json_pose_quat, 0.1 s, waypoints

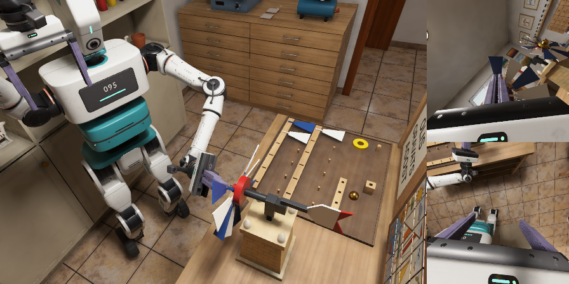R 331 -172 516, 0 0 -100, 0 -100 0, 128. L 695 19 296, 84 -19 51, 28 -66 -70, 4. Base. Camera 1049 -259 888, -58 44 -69, 66 75 -8
{"right": {"position": [0.331, -0.172, 0.516], "rotation": [0.000, -1.000, 0.000, 0.000], "gripper": 0.128}, "left": {"position": [0.695, 0.019, 0.296], "rotation": [0.309, -0.411, 0.272, -0.814], "gripper": 0.004}, "base": [0.000, 0.000, 0.000]}

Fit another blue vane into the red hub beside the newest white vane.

{"right": {"position": [0.330, -0.172, 0.516]}, "left": {"position": [0.703, 0.023, 0.297], "rotation": [0.310, -0.408, 0.266, -0.816], "gripper": 0.000}}
